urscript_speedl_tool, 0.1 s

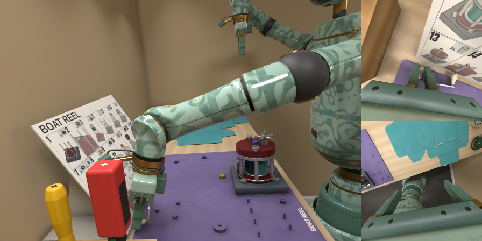R 276 -12 1112, 0 100 0, 19 0 98, 110. L -128 328 457, -29 96 -5, -9 3 100, 15. Base. Camera 358, -2 24 97, 100 10 0

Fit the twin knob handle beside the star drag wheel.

speedl(in_tool([0.000, 0.000, 0.000, 0.00, 0.00, 0.00]), a=5) # right
rq_move(0) # right
speedl(in_tool([-0.001, 0.028, -0.102, -0.01, 0.02, 0.36]), a=5) # left
rq_move(236) # left
set_base([0.000, 0.000, 0.00])
